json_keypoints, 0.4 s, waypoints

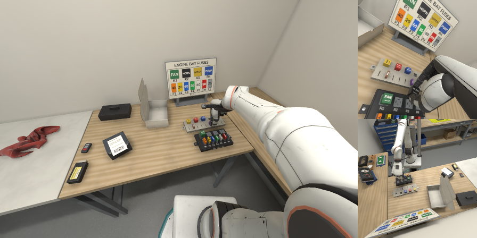R 538 -31 133, 1 -2 -100, 100 -3 1, 10, tips 21 42 176, 22 84 178, 10 64 90, -14 60 80, -31 59 72. Base. Camera 23 159 641, 72 2 -69, 3 -100 0
{"arm": {"points": [537.6, -28.2, 253.0, 523.2, -30.2, 133.0, 553.5, -31.0, 133.2], "thumb": [21.2, 42.2, 176.3], "index": [22.4, 84.1, 177.9], "middle": [9.6, 63.6, 89.5], "ring": [-14.0, 60.3, 79.9], "little": [-31.1, 59.4, 72.4]}, "base": [0.0, 0.0, 0.000]}

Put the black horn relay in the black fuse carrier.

{"arm": {"points": [511.5, -16.6, 223.1, 502.3, -20.0, 103.0, 521.6, -14.9, 103.1], "thumb": [26.4, 86.3, 158.4], "index": [30.5, 42.9, 157.1], "middle": [9.5, 63.6, 89.4], "ring": [-14.2, 60.7, 79.8], "little": [-30.3, 58.7, 73.0]}}
